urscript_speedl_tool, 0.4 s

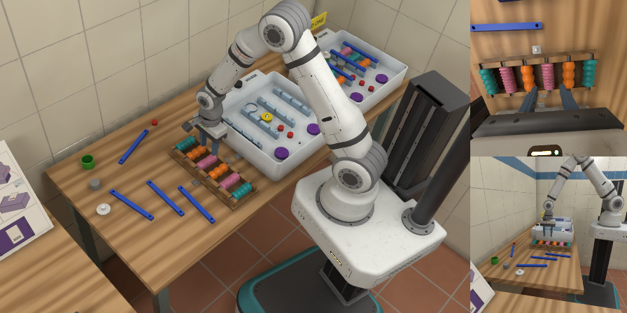R -8 1155 1056, 0 100 0, -70 0 71, 44. Base. Camera 1255, 5 75 66, 100 -7 0

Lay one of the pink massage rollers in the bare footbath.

speedl(in_tool([0.016, 0.000, 0.056, 0.01, -0.01, 0.00]), a=5)
rq_move(154)
set_base([0.000, 0.000, 0.000])
